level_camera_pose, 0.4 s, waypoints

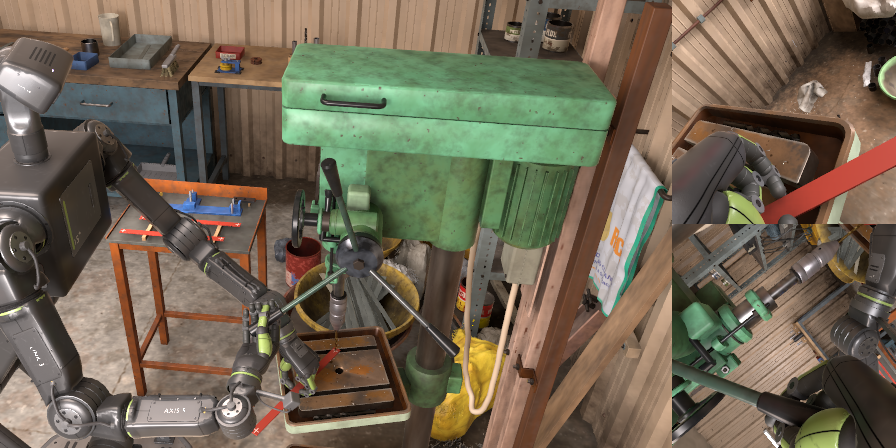R -108 824 968, -6 -77 63, 30 59 75, 0, tips 17 55 119, 25 58 125, 5 39 120, -12 44 119, -27 50 109. L -45 1168 1061, -6 99 -8, -86 -1 52, 8, tips 17 -31 107, 18 -62 108, 7 -45 63, -10 -43 56, -22 -42 51. Base. Camera 1864, 2 54 84, 100 -4 0
R473706492494423563530559575000t500500500i500500500m500500500r500500500l500500500 L489792515494599492414499552008t500500500i500500500m500500500r500500500l500500500 B500500500

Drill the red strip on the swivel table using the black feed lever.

R475708491495423564531559574000t503521488i495480491l499500500 L489793515494599492414499551000t500496498i501506497m500501500l501501501
